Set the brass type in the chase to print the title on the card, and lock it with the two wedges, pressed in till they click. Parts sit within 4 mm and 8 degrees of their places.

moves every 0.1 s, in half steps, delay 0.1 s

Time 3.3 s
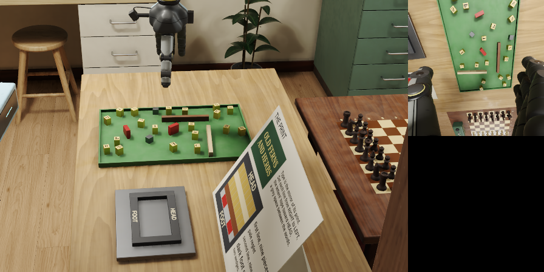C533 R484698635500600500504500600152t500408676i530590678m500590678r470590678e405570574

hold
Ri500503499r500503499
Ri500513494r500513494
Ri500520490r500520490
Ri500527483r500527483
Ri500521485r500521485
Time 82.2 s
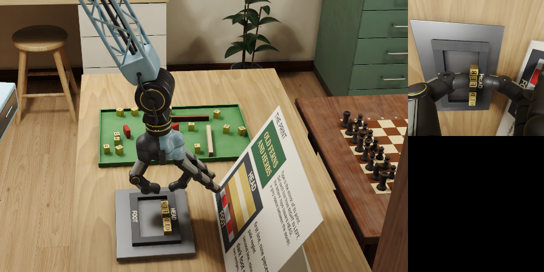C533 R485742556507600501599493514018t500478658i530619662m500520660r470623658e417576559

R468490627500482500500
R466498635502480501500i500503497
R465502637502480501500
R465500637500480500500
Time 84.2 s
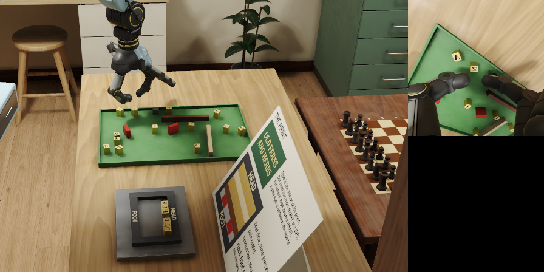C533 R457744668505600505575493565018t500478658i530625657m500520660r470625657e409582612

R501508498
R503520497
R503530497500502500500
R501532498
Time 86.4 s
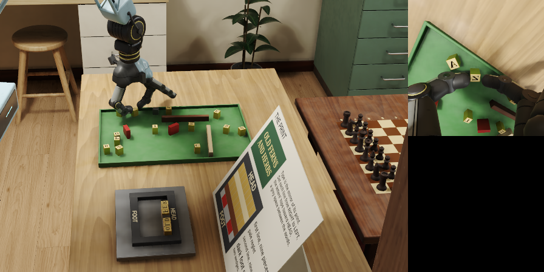C533 R457754668505600505576493565017t500478658i530625657m500519660r470625657e414587617

Rt500504500m500495500
Rt500500499m500499499
Rt500501498i500496503m500496498r500497502
R500500500i500493506m500496497r500494505
R500498500t500503498i500493506m500495498r500493506
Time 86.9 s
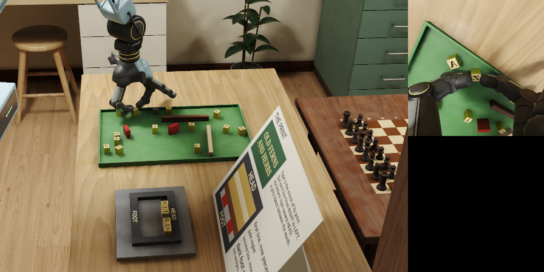C533 R457754668505600505576493565011t500481658i530624658m500516660r470624658e414587617

R500494500i500493505r500492506
R500488500i500492506m500495498r500492506
R498476499t500504498i500492505m500494497r500492506
R500462497i500492505m500493497r500492505
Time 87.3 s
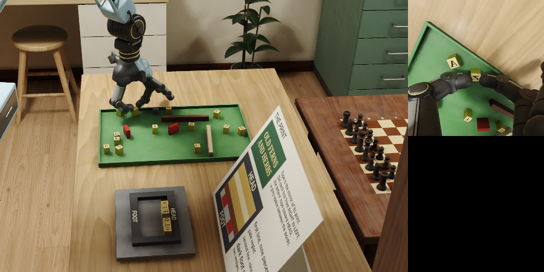C533 R457753668505600505576493565010t500481658i530614665m500515660r470615665e413586616

R502452494500502500500t500505498i500492505r500492505
R503448487i500492505r500492505
R509456464500506500500i500492504m500492497r500492505
R516472430500510500500i500492504m500492496r500493504
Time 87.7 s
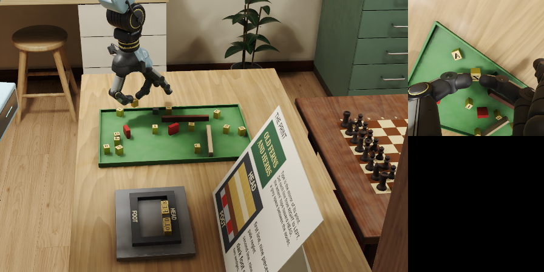C533 R457744666505600505576493564010t500482658i530605671m500515660r470605671e409581611

R523486400500516500500i500493504r500496502
R529494379499518502500
R530498369499520502500r500498501
R531500368500520500500
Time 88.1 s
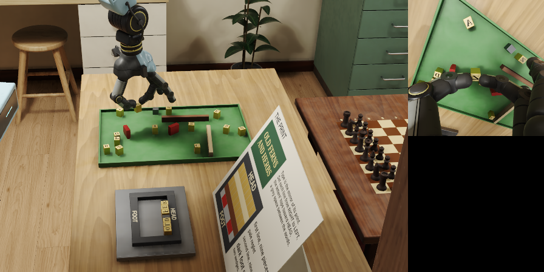C533 R462740647506600504583493556010t500482658i530596676m500515660r470599675e407576600

R530500366500520500500
R531498368498520499500
R531500368497520500500
R530500369499520502500
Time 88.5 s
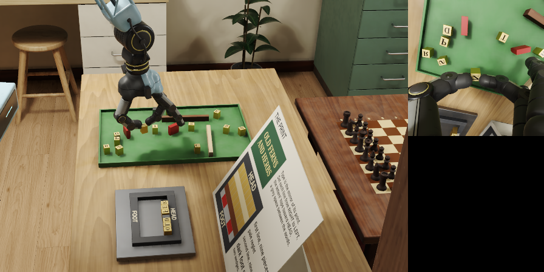C533 R469740618507600504590492543010t500482658i530595676m500515660r470597676e409573586

R531500368499520502500
R530500366498520499500
R530500369498520499500
R530504369500520500500
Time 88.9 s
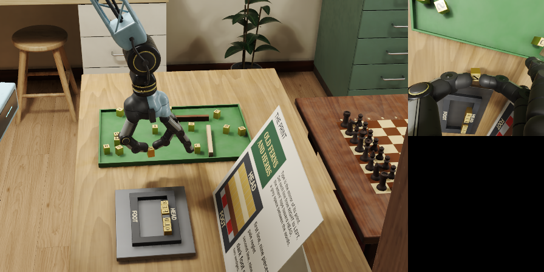C533 R475740590507600503595493529010t500482658i530595676m500515660r470597676e411573574

R530510375500520500500
R527518388497518500500
R519518417497512500500
R511512452498506499500
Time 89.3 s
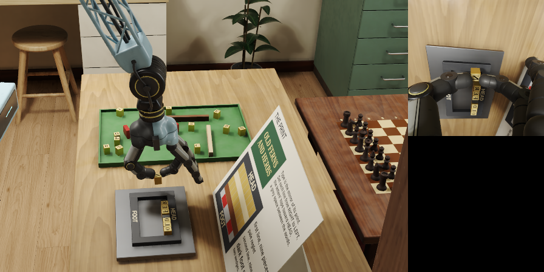C533 R482742564507600502599493515010t500482658i530595676m500515660r470597676e415575562

R505506478498504499500
R502502494
hold
hold
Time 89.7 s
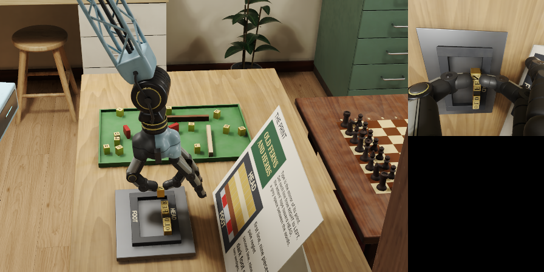C533 R483744557507600501599493512010t500482658i530595676m500515660r470597676e418576559

hold
R503506500
R506516499500498500500
R507524501
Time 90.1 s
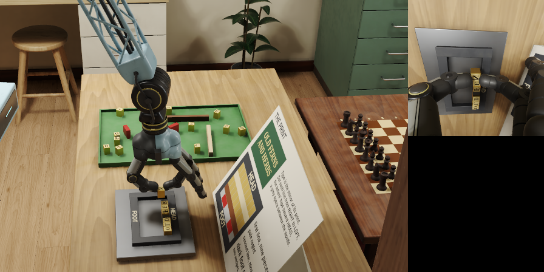C533 R484745557507600501599493512010t500482658i530595676m500515660r470597676e418576559

R506526499
R504522498
R504518498
R503514497
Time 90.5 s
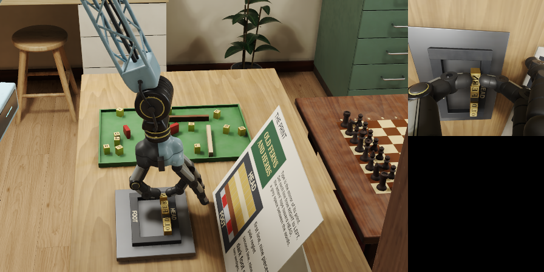C533 R485750557507600501599493512010t500482658i530595676m500515660r470597676e423580559

R501508498
R501502498
R500500500
hold
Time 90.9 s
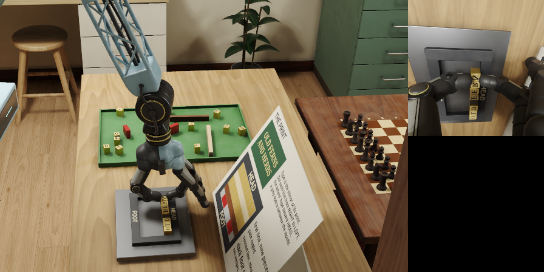C533 R485752556507600501599493512010t500482658i530595676m500515660r470597676e425581558

hold
Rt500504498m500494496r500499500
Rt500501500m500498499
Rt500499500m500501500r500501500
Rr500501500
Rt500498500m500502500
Rt500497500i500511494m500504500r500510494
